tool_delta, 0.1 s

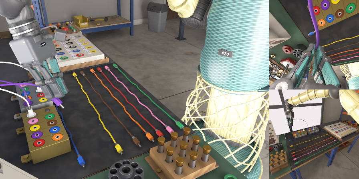R -201 310 520, 29 95 -9, 28 1 96, 8. Base. Camera 531, 0 51 86, 100 0 0

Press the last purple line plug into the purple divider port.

R514498492496514488492 B500500500
